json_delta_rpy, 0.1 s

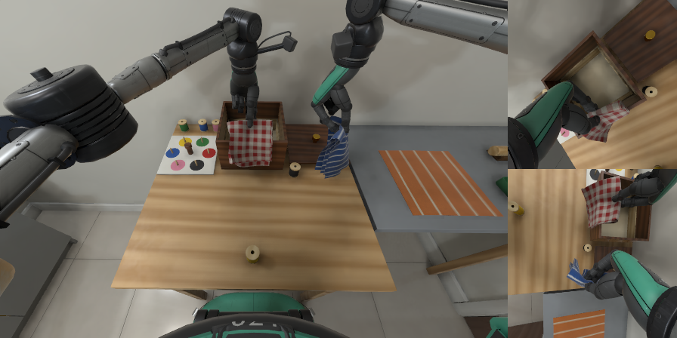R 475 -199 214, -35 -50 -79, 46 64 -61, 0, tips 15 37 125, 24 49 125, 7 50 126, -10 43 56, -22 42 51. L 568 8 158, -60 1 -80, -80 1 60, 0, tips 14 -33 124, 23 -46 124, 7 -47 125, -10 -43 56, -22 -42 51. Base. Head 0 45. Camera 130 0 499, 62 0 -78, 0 -100 0

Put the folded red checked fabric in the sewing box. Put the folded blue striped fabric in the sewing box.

{"left": {"position": {"x": 12.9, "y": -0.1, "z": -9.0}, "rotation": {"roll": 0.0, "pitch": -2.2, "yaw": 0.0}}}
